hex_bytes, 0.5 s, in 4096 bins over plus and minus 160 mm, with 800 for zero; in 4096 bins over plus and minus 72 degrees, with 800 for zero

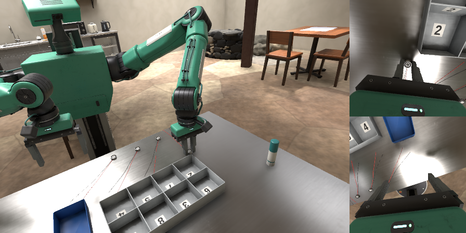R -364 363 461, 0 100 0, -93 0 -37, 110. L 13 475 583, 0 100 1, -88 1 -48, 21. Camera 494, -4 49 87, 100 9 0

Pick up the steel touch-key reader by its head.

80080080080080080000079C7F73277FE7F76EBFFF
